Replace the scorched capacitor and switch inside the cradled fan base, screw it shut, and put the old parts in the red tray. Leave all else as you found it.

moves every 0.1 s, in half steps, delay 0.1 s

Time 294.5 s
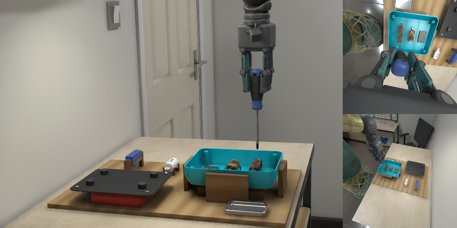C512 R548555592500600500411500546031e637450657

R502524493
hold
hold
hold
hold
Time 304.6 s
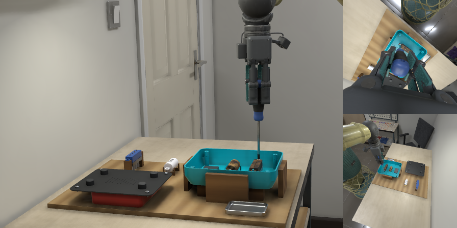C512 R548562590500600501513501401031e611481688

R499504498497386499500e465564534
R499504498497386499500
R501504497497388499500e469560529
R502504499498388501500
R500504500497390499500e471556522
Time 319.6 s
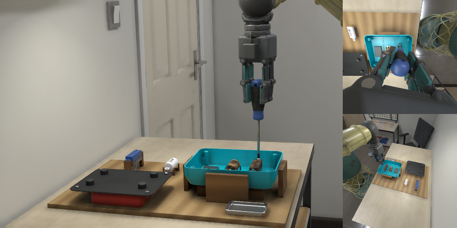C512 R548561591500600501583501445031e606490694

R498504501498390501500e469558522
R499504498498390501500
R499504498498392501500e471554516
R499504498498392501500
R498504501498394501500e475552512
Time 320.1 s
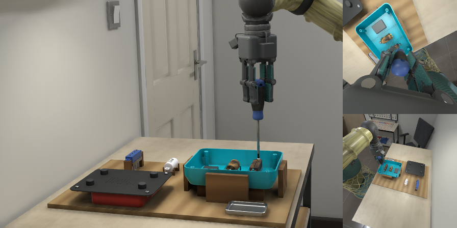C512 R548561591500600501586500552031e598504699

R498504501498394501500
R498504501498392501500e476552510
R500504500498392501500
R500504500498392501500e479548507
R500504500498394501500e477552505
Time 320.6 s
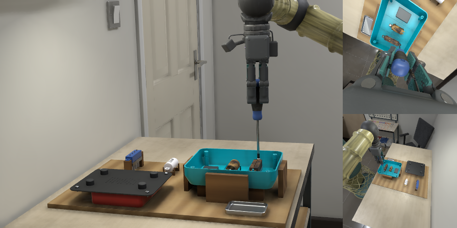C512 R548561591500600500501500600031e592517702

R499504498500424500500
R497504499500468500500
hold
R500504500
hold
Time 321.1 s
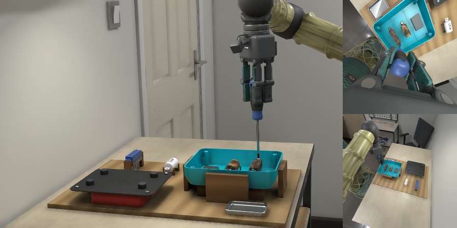C512 R548561591500600500458500591031e588523702

R500494500
R499482498
R499480498500532500500e508480498
R501488497500576500500e516466497
R502496499500602500500e522458497
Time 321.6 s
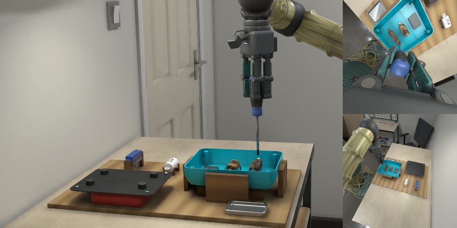C512 R547559591500600500475500597031e589521702

R502496499500608500500
R500496500500608500500e525454494
R499496498500606500500
R499498498500608500500e525454492
R502496499500606500500
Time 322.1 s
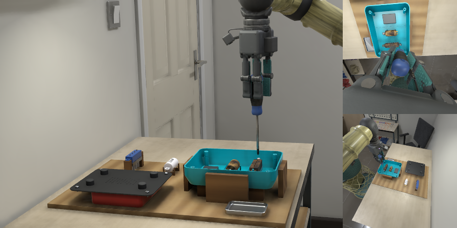C512 R547558591500600500568500573031e596509700

R502496499500608500500e528452489
R501496497500608500500
R499496498500606500500e528452483
R499496498500610500500
R502496499500610500500e531450479
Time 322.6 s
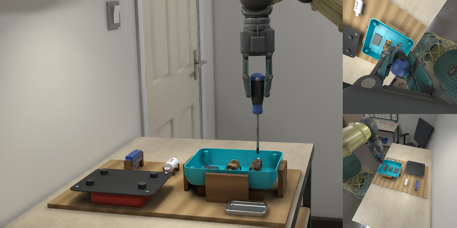C512 R548557591500600500598500480031e603495697

R502496499500612500500
R500498500500612500500e533446473
R499496498500614500500
R501496497500612500500e536444463
R502496499500612500500
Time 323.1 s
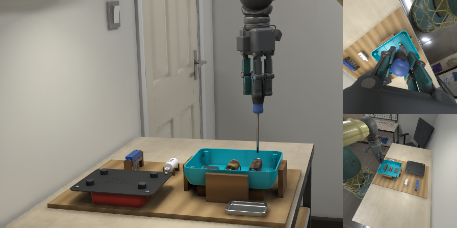C512 R548557591500600500530500405031e613480689

R502496499500616500500e542440453
R501494497500618500500
R499496498500618500500e546438439
R500496500500618500500
R500496500500618500500e548440426
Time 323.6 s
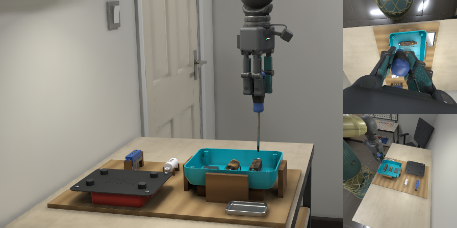C512 R548556590500600500429500429031e624464676

R502496499500618500500e547442418
R502496499502618499500e548444409
R500496500500596500500
R499498498501550502500
R500500500
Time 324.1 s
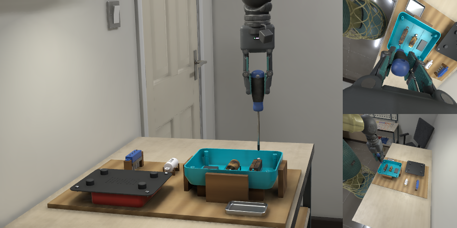C512 R548555590500600500402500520031e637449654

hold
hold
hold
R500506500
R501514502
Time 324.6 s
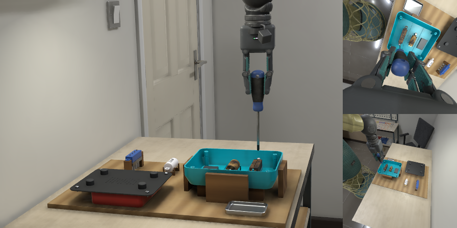C512 R548556590499600500402499522031e638448652

R501518502e489506504
R500518500
R500516500
R500512500
R502510499
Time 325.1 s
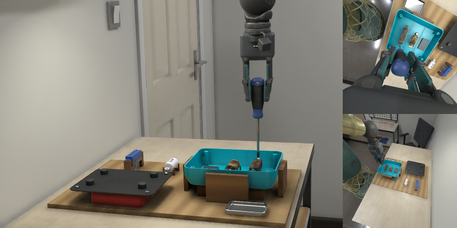C512 R548560591500600500402500521031e636449652

R502506499499492498500
R500506500502452499500e476524541
R499506498502406499500
R498506501499384498500e448560594
R498506501497380499500
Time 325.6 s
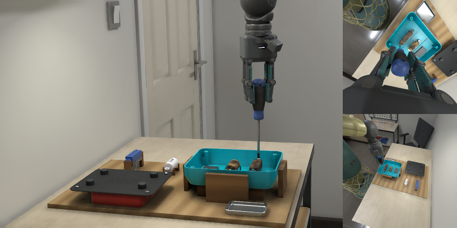C512 R548561590499600501403500475031e632453660

R498504501497380499500e448568586
R499504498500382500500e449570577
R499504498500380500500
R500504500497380499500e454568561
R500504500497384499500e455568556
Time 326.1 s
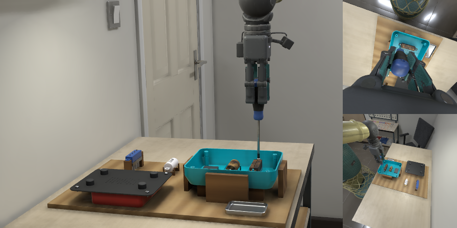C512 R548561590500600501480501402031e619470680

R500504500497386499500
R500504500497388499500e463564541
R501504497500386500500e462566538
R502504499499386498500
R500504500497388499500e466560530
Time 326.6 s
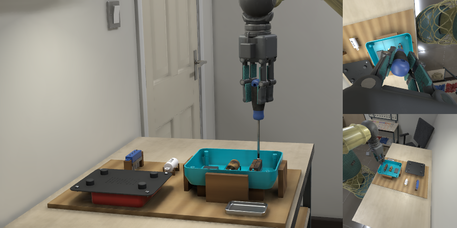C512 R548561591499600501569501428031e608487692

R500504500497388499500
R500504500497388499500e469558522
R499504498500392500500e469558521
R499504498500392500500
R500504500497392499500e473552515
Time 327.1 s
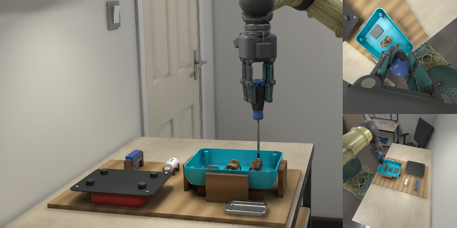C512 R548561591500600501594500533031e600501698

R500504500497392499500
R500504500498392501500e475552512
R500504500498390501500
R500504500499392498500e475550508
R500504500500392500500
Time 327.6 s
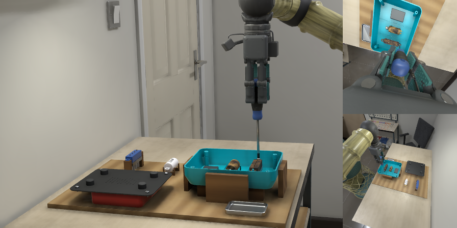C512 R548561591500600501531500595031e594513701

R500504500500394500500e476548504
R500504500500424500500
R498504501499466498500
hold
hold
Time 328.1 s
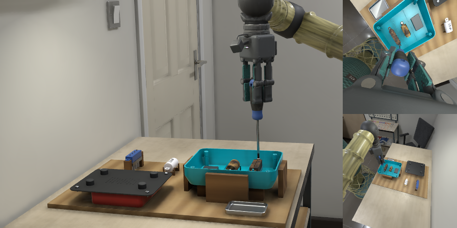C512 R548561591500600500458500591031e589523702

R501490497
R499480498500508500500
R499482498500546500500e511474496
R502490499502586499500e518464496
R502496499502604499500e522456495
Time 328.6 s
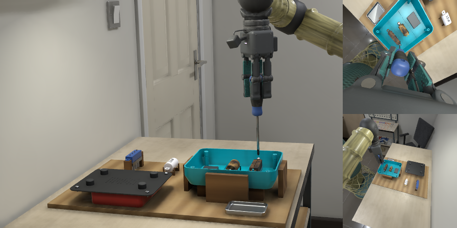C512 R548558591500600500481500598031e590520702

R499496498500606500500
R501496497500608500500e528452495
R502496499500608500500
R500496500500608500500e527454491
R500496500500608500500
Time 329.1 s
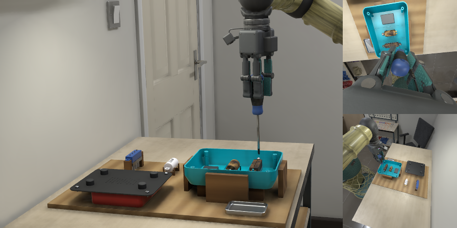C512 R548558591500600500573500569031e597507700

R501498497500608500500e527452487
R501496497502610499500e526452483
R499496498502612499500
R500496500500614500500e533446479
R502496499500614500500
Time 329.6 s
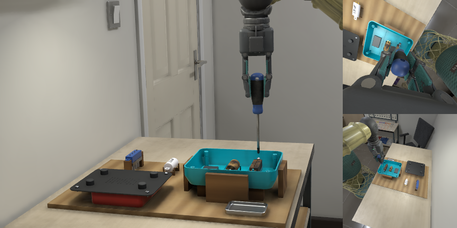C512 R548557591500600500596500472031e605493696

R502496499500612500500e535446472
R501496497500612500500
R499496498500612500500e537444465
R500496500502612499500e536444461
R500496500502614499500
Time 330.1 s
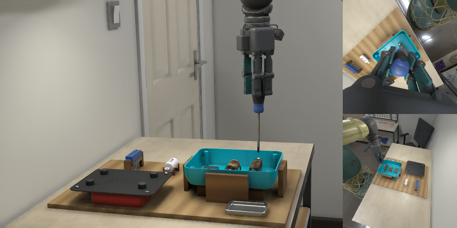C512 R548557591500600500523500403031e615478688

R502496499500618500500e546436447
R501494497500620500500e545440444
R502496499500618500500
R500498500500616500500e548438426
R501496497503618501500e548442420
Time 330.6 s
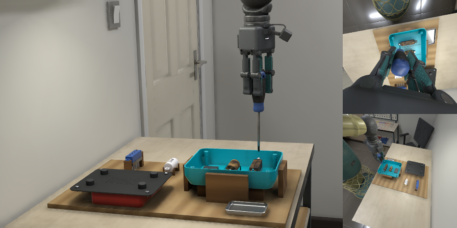C512 R548556591500600499423500436031e627461673

R499496498502618499500
R500496500500616500500e549448404
R500496500501578502500
R500498500501532502500
R501500502500506500500
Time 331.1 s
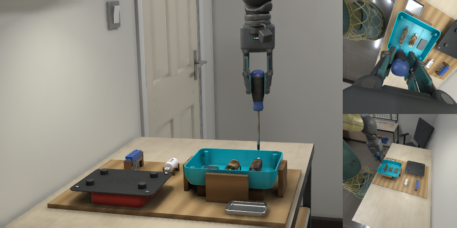C512 R548555590500600500402500519031e638448651

hold
hold
hold
R500506500
R500514500
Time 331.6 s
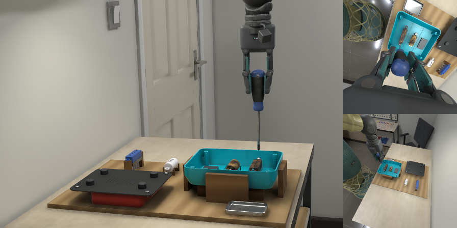C512 R548555590500600500402500522031e639447650

R502518499
R501518497
R500516500e489504504
R500514500
R500510500
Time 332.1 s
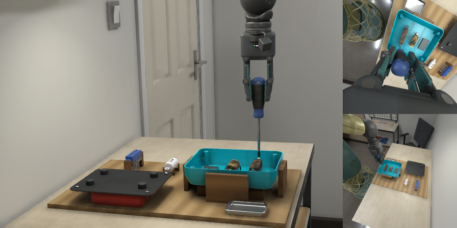C512 R549560590500600500402500522031e637448650

R500506500500492500500
R502506499502450499500e476524543
R500506500501406497500
R499506503499384496500e448558599
R498506501499380496500e446566599
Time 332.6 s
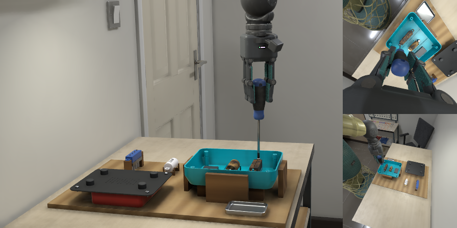C512 R548561590499600501403500475031e633452658

R499504498499382498500
R501504497499380498500e450568579
R502504499497380499500
R500504500497380499500e454570567
R500504500498384501500
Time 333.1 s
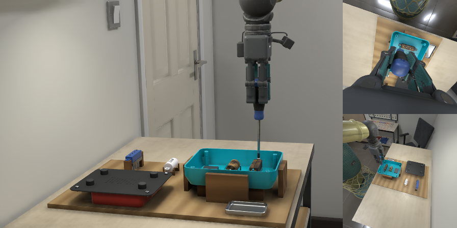C512 R548561590500600501469501405031e620469680

R499504498500386500500e457566550
R499504498499386498500
R499504498497386499500e462562538
R500504500497386499500e464564537
R500504500497388499500
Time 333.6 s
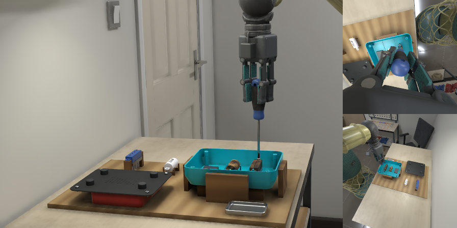C512 R548561591500600501577501436031e609485692

R500504500497388499500e469558527
R499504498500390500500e466560526
R499504498499392498500
R500504500499392498500e472552517
R500502500500392500500
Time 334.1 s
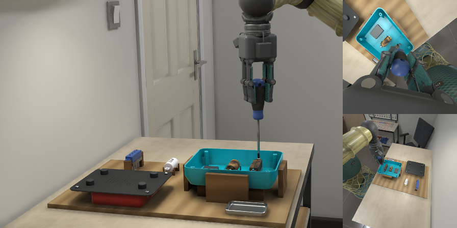C512 R548561591500600501594500533031e601500698

R500502500498390501500e473552513
R499502498499392498500
R499502498499392498500e473550509
R499502498500392500500
R500502500498392501500e477550507
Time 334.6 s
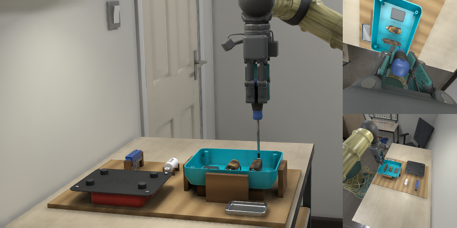C512 R548561591500600501531500595031e594512701

R498502501498394501500
R498502501500426500500e482534502
R499502498500468500500
hold
hold
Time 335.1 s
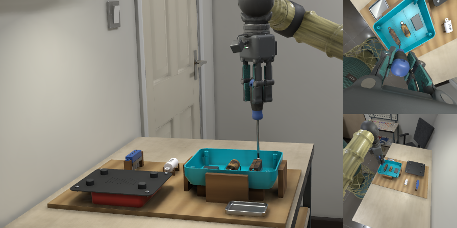C512 R548561591500600500458500591031e589522702

R500496500500468500500
R499488498500436500500e489520499
R499484498500424500500e484526497
R499484498500428500500e486520496
R500482500500454500500e492508496
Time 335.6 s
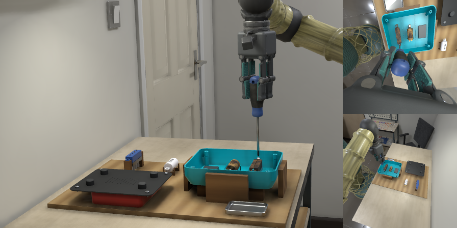C512 R548559591500600500422500563031e587526702

R502482499500492500500e499494496
R502486499500544500500e510476499
R501488497500586500500e520458498
R499490496502604499500e522452495
R494492496500608500500e520452491
